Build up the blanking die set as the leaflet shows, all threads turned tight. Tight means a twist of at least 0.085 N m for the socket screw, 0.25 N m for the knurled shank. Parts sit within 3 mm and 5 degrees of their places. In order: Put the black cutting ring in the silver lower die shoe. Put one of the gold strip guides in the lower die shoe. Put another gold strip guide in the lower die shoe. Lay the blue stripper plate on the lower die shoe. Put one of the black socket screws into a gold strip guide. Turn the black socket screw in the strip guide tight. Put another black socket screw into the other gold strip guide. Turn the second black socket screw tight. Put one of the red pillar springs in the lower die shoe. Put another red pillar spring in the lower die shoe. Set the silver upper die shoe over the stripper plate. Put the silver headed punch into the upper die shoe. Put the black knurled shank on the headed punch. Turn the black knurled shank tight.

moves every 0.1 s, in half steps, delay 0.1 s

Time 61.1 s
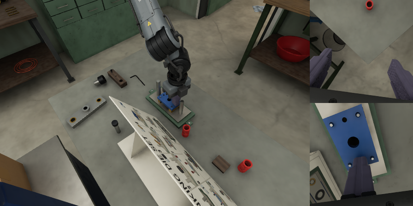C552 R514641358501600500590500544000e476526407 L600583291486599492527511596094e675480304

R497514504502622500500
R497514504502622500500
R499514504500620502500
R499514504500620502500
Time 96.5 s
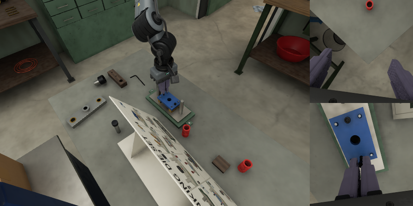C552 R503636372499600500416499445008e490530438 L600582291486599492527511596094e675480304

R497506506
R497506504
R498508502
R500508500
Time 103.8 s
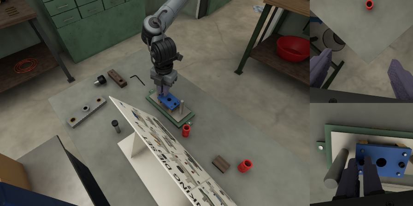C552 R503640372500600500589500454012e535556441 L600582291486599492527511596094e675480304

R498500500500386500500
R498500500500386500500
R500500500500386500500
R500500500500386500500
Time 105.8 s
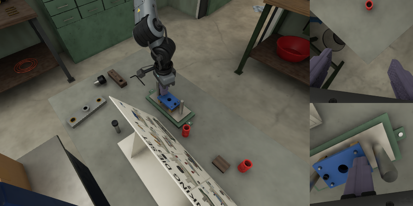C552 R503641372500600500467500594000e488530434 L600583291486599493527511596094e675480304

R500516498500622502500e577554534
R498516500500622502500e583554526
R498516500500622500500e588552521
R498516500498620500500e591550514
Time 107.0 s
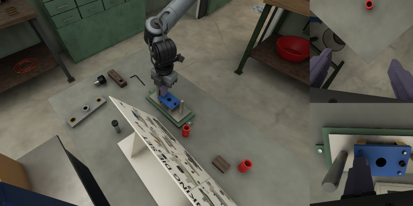C552 R503641372499600500572501430000e546559437 L600583291486599492527511596094e675480304

R497516504498622500500
R499516504500620500500e558502471
R499516504500620500500e524498490
R499516504498622500500e499498506
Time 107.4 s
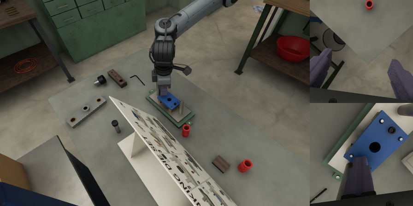C552 R503641372500600500491500400000e564562426 L600583291486599492527511596094e675480304

R501516504498622500500e490498510
R501516504500620500500e492498509
R502516502500620500500e494498509
R502516502500616500500e492498511
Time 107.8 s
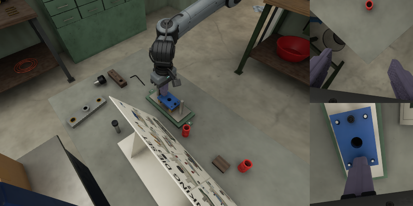C552 R503641372500600500417500444000e566562425 L600583291486599492527511596094e675480304

R502516502500576500500e490498512
R502516502500530500500e490498512
Re490498512
hold
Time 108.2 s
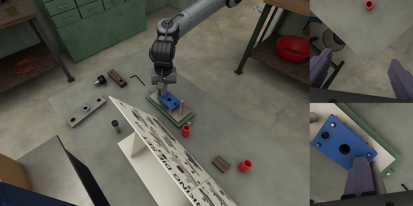C552 R503641372500600501400500496000e566562425 L600583291486599492527511596094e675480304

hold
Re481498515
Re474498520
Re472498522
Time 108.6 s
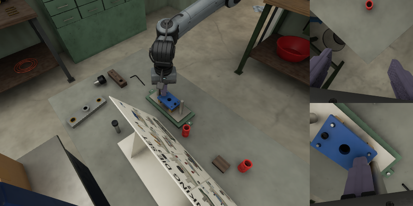C552 R503641372500600501400500497000e565562426 L600583291486599492527511596094e675480304

R502508500
R502498500498500500500
R502496502498462500500e509498497
R499498504500414500500e488496510
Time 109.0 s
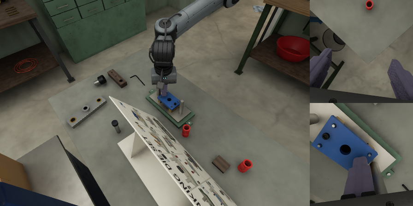C552 R503641372500600499400500492000e564562426 L600583291486599492527511596094e675480304

R499500504502390500500
R498500502502386500500
R500500500500384500500e404482552
R502500500500384500500
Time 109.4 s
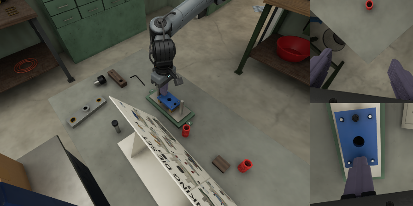C552 R503641372499600500438500422000e556561431 L600582291486599492527511596094e675480304

R499500504500386500500
R500502500500386498500e397466533
R500502500500384498500
R498500502500384498500
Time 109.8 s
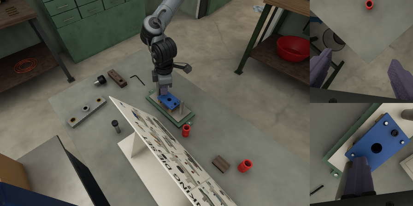C552 R503641372499600500522500402000e533554442 L600583291486599492527511596094e675480304

R500500500500384500500
R500500498500384500500
R500500500500384500500
R500500500500386500500
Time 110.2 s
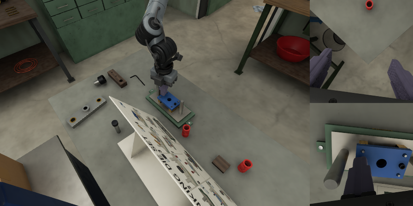C552 R503641372499600500589501455000e512545444 L600582291486599492527511596094e675480304

R500500500500384500500
R500500498500384500500
R500500498500384500500
R500500500502384500500
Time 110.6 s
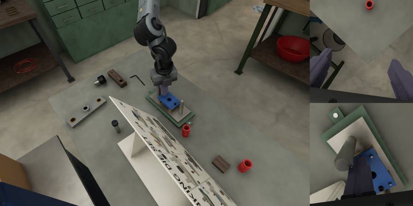C552 R503641372499600500591501541000e495535439 L600582291486599492527511596094e675480304

R500500500502384500500
R500500498500384498500
R500500500500384498500
R500500500500384500500
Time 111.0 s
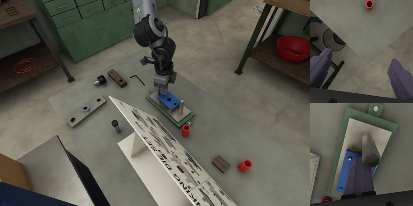C552 R503641372500600500526500597000e482525430 L600582291486599492527511596094e675480304

R500500500500384500500
R500500500500384500500e478476466
R500498500500384500500
R500500500500388500500
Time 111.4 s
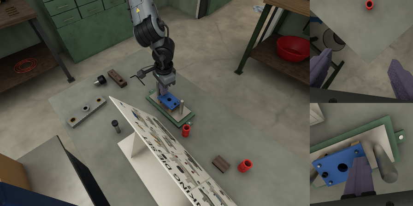C552 R503641372499600500442500581000e475519421 L600582291486599492527511596094e675480304

R500506500500422500500
R500514500500472500500
R502514500500534498500
R502514500500588498500e521528530
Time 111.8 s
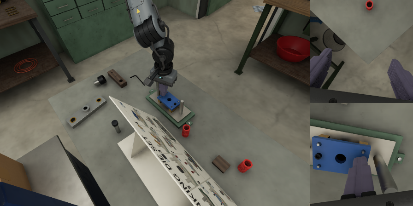C552 R503641372500600500414500551000e473517416 L600582291486599492527511596094e675480304

R502514500500614500500e527536541
R502514500500620502500e531536544
R502514500500622500500e537538545
R500514500498622500500
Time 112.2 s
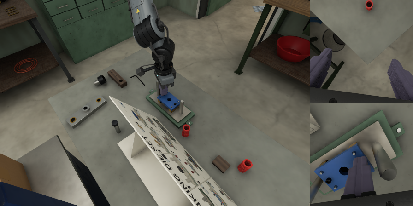C552 R503641372500600500478499598000e477521423 L600583291486599493527511596094e675480304

R500514498498622500500
R500514498500620500500
R500514498500620500500
R498514500500620502500e571554545
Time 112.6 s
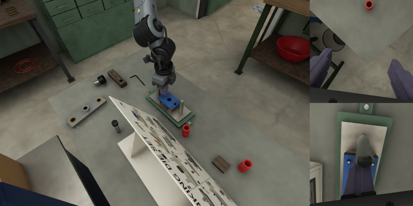C552 R503641372500600501562499578000e486528433 L600583291486599493527511596094e675480304

R498514500500622502500
R498514500498622500500
R498514500498622500500
R498514500500620500500
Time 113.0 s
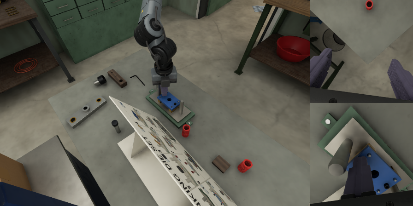C552 R503641372500600500600500501000e501539441 L600583291486599493527511596094e675480304

R498514500500622500500
R498514502500622502500
R498514502500622502500
R498514502500620500500
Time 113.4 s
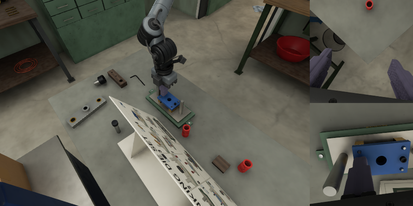C552 R503641372500600500563500422000e521549443 L600583291486599492527511596094e675480304

R498514502500620500500
R498514502500620500500
R498514502500622500500
R500514502500622500500
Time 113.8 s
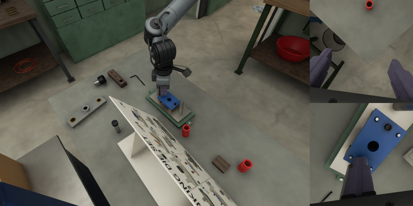C552 R503641372500600500480500402000e543558437 L600583291486599492527511596094e675480304

R499514504500622500500
R499514504498620500500e564504472
R501514504498620500500e539500486
R502516502500618500500e514500498
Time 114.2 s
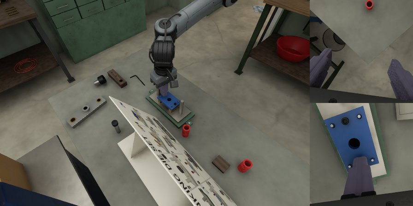C552 R503642372500600500411500454000e563562427 L600583291486599492527511596094e675480304

R502514502500582500500e499500506
R502514502500534500500e492498509
Re490498508
hold
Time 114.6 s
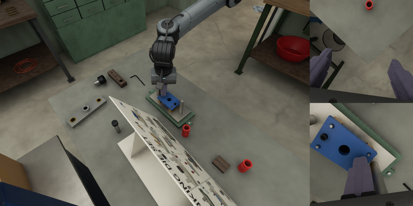C552 R503642372500600500400500499000e566562426 L600582291486599492527511596094e675480304

hold
Re483498513
Re477498518
hold
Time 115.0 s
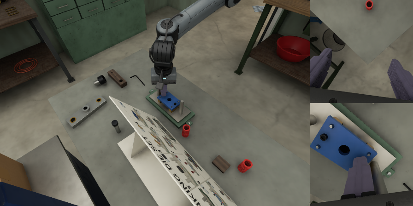C552 R503642372500600500400500499000e565562426 L600583291486599492527511596094e675480304

R502508502e488498510
R502500502e498498502
R502496502500466500500e502498498
R502496502500418500500e493498505
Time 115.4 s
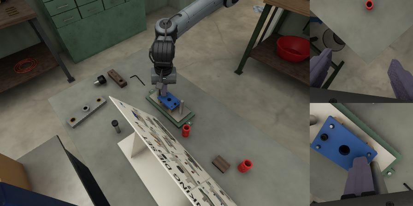C552 R503641372500600500400500496000e564562427 L600582291486599492527511596094e675480304

R500498502500392500500
R498500502500384500500
R498500502500384500500e406484549
R500502502500384500500
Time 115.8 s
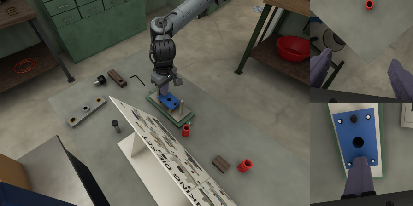C552 R503641372499600500435499424000e556561431 L600582291486599492527511596094e675480304

R499502504500384500500
R500502502500384498500
R500500500502384498500e397462523
R500500500500384500500
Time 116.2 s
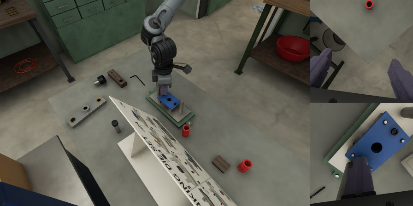C552 R503641372500600500518500402000e534555441 L600582291486599492527511596094e675480304

R500500500500384500500
R500500500500384500500
R500500498500384498500
R500500500500384498500
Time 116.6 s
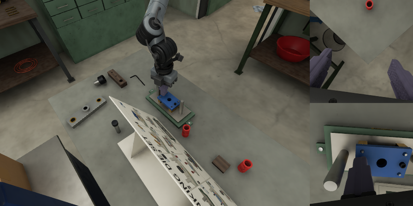C552 R503641372499600500588501452000e513545444 L600582291486599492527511596094e675480304

R500500500500384500500
R500500500500384500500
R500500498500384500500
R498500498500384500500
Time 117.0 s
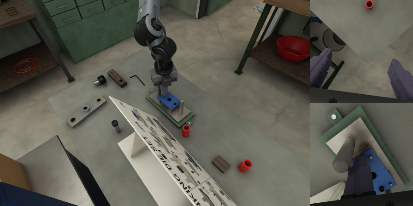C552 R503641372500600500593500538000e496535439 L600582291486599492527511596094e675480304

R500500500500382500500
R500498500500382500500
R500498500500384500500
R500500500500384500500
